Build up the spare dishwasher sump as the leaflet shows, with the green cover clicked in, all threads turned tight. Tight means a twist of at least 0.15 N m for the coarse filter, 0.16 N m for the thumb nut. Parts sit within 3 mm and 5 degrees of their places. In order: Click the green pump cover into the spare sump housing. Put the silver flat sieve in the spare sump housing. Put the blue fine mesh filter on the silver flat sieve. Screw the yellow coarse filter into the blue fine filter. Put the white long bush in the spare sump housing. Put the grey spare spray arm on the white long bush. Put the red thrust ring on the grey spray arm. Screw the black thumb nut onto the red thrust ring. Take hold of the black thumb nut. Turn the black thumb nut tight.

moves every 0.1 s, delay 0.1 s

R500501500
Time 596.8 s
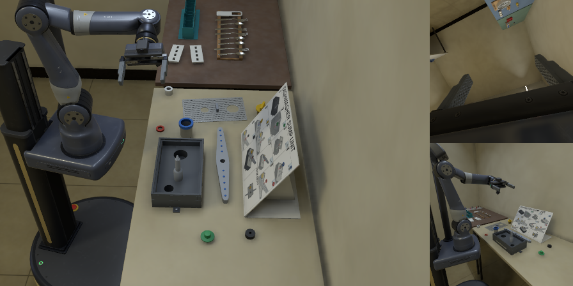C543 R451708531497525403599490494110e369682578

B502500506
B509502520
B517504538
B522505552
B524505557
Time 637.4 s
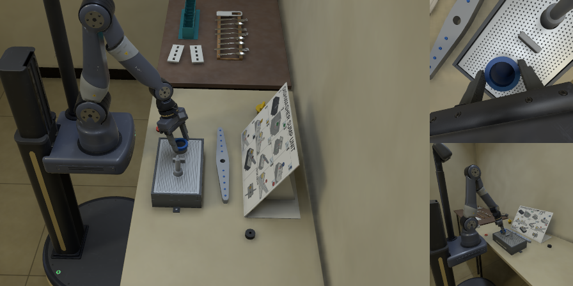C543 R476810573528594481444500417057e415683584

R500507500
hold
hold
hold
R500501499500500500515
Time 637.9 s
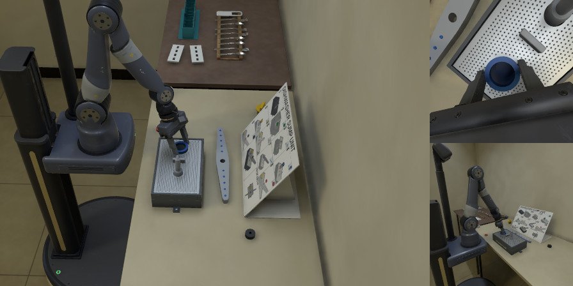C543 R476814573529594481444500417057e420684584

hold
hold
hold
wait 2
R500492500500499500500
R501482501500497500500
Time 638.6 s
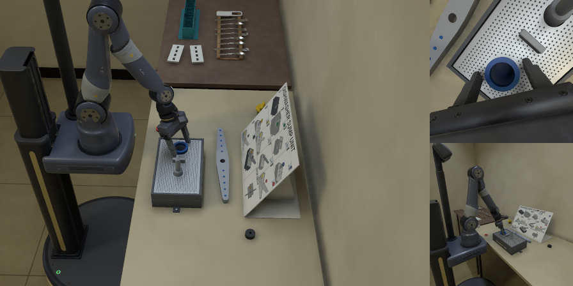C543 R476814572529594481444500417072e420684584

R506471506501493501500
R514465513501488502500
R525467523502483503500
R534474530502480504500
R539482535501477505500
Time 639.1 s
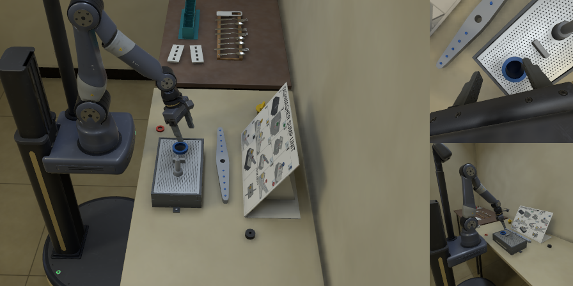C543 R482798578529595488459500409072e406682584

R540488536501474505491
R541493536501473505500
R541496536501472505488
R540499537500472505500
R539501536499472505492
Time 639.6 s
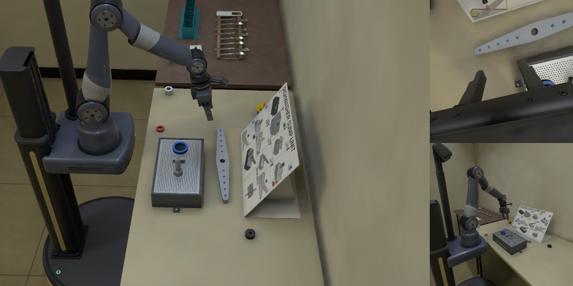C543 R502791596523597500501500400059e423685587

R540502536499471505500
R540503534498471505493
R540504534498472504500
R541504535498472504497
R541505534497473503500
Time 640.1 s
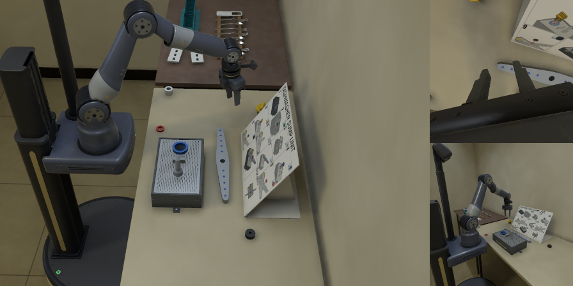C543 R524792616510599506553500415042e446696596

R540507534497475502500
R540509534497478502500
R540510532497480501500
R536514528498483500500
R529517523498487500500
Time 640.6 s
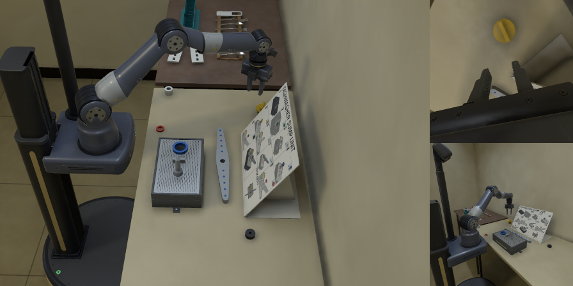C543 R546796635501600503586501449038e468720608

R518519514499492500500
R508519506500496499500
R502511501500498499500
hold
hold
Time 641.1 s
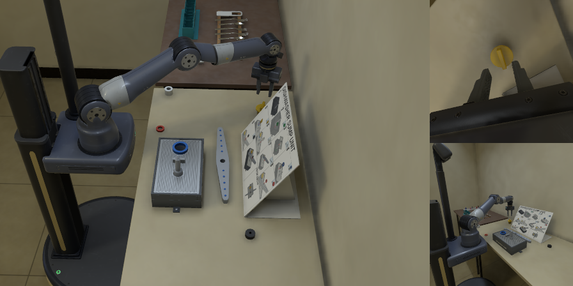C543 R556806644500600500594500466038e477739614

hold
R500500499
R500501499
R499507499
R499514498
R499522498
R499527498500501500500
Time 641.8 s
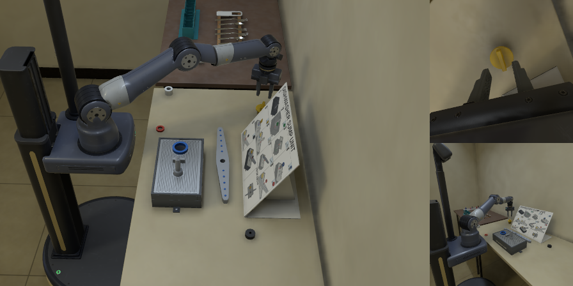C543 R556809643500600500594500466038e477739614

R499527499
R499523499
R499516499
R499509499
R500504500
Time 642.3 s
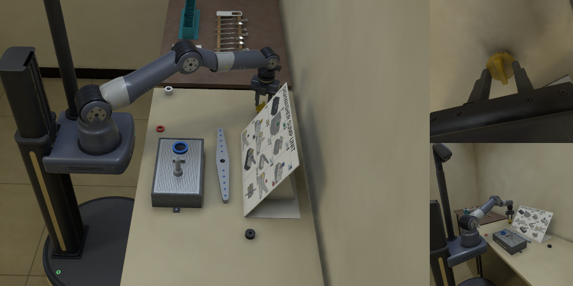C543 R556821643500600500594500465038e478742614

R500501500
hold
R499500500500500500462
hold
hold
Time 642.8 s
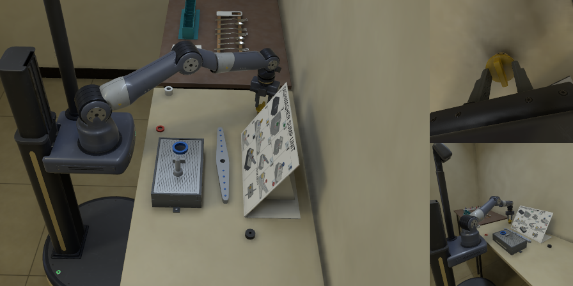C543 R556822643500600500594500465038e478743614

R500500499
hold
hold
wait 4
R499500499
hold
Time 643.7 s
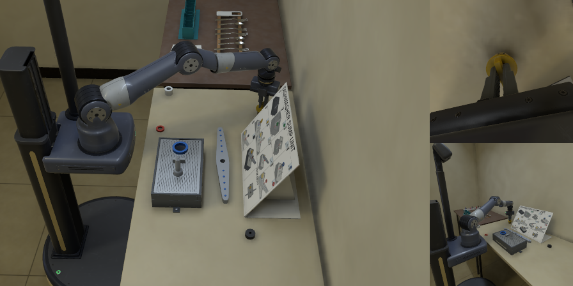C543 R556822643500600500594500465009e478743614

hold
R499500500
hold
R499498500
R499488499500499500500
R497476497500497500500
R488465490500494500500
